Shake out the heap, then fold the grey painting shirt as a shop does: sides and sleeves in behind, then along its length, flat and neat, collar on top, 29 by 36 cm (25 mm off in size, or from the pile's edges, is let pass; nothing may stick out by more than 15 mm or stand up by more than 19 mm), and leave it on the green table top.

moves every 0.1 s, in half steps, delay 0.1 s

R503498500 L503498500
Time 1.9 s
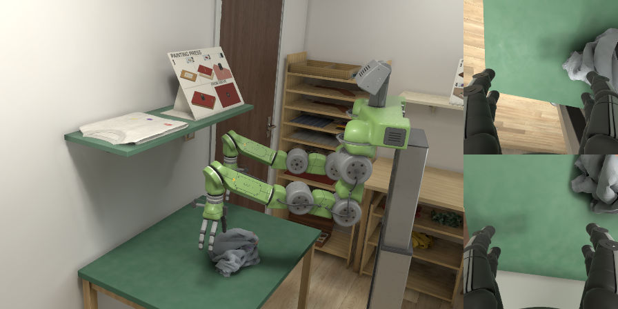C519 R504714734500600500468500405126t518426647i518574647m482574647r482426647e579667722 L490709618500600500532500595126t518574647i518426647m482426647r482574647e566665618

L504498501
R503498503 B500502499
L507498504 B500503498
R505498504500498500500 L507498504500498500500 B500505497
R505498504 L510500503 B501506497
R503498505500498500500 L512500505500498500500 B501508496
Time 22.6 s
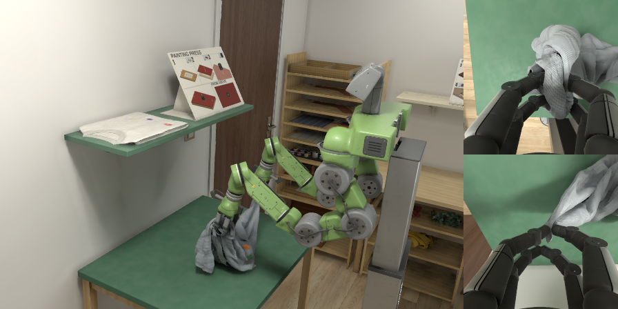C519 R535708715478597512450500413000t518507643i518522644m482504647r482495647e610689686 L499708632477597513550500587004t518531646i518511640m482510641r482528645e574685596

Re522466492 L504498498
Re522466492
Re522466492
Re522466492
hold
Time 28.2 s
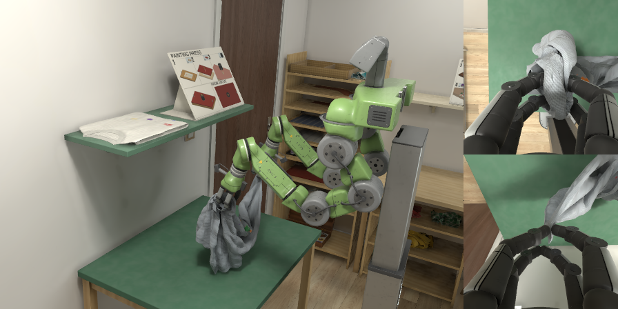C519 R537680717467592519450500413000t518507643i518522644m482504647r482495647e616669684 L498680630466592519549500587003t518531646i518511640m482510641r482528645e579664593

R503500500500500500500 L503498500500500500500
R486526488 L507524511
hold
hold
hold
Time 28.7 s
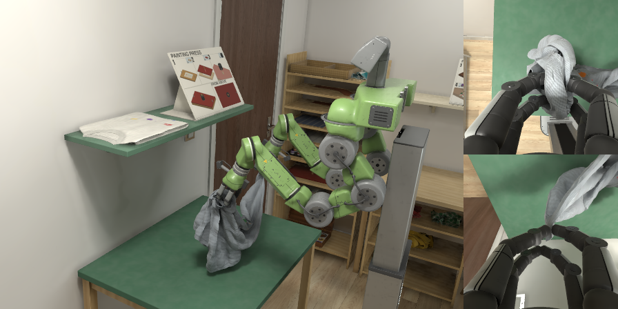C519 R537678718465592520450500413000t518507643i518522644m482504647r482495647e616669684 L497678629465591520549500587003t518531646i518511640m482510641r482528645e579664593

hold
hold
hold
L500500500
hold
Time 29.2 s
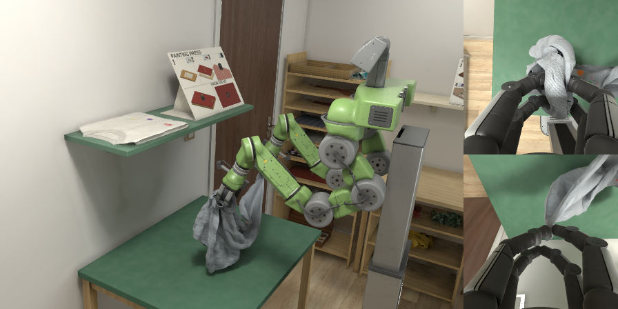C519 R538678718465592520450500413000t518507643i518522644m482504647r482495647e616669684 L498678629464591520549500587003t518531646i518511640m482510641r482528645e579664593

hold
hold
hold
hold
hold
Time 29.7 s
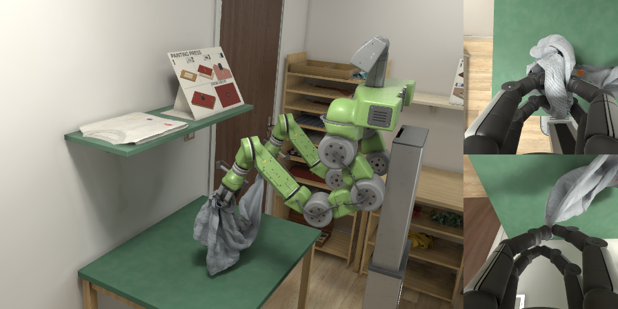C519 R538678718465592520450500413000t518507643i518522644m482504647r482495647e616669684 L497678629465591520549500587003t518531646i518511640m482510641r482528645e579664593

hold
hold
hold
hold
hold
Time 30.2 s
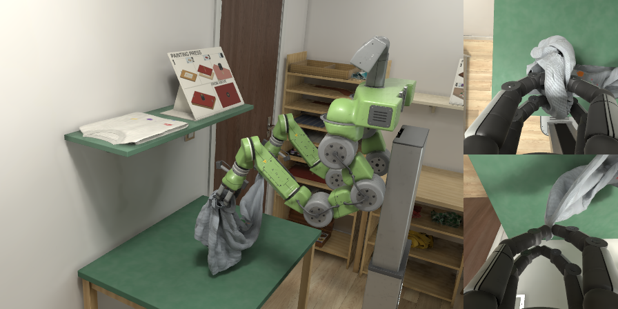C519 R538678718465592520450500413000t518507643i518522644m482504647r482495647e616669684 L497678629465591520549500587003t518531646i518511640m482510641r482528645e579664593

hold
hold
hold
hold
hold
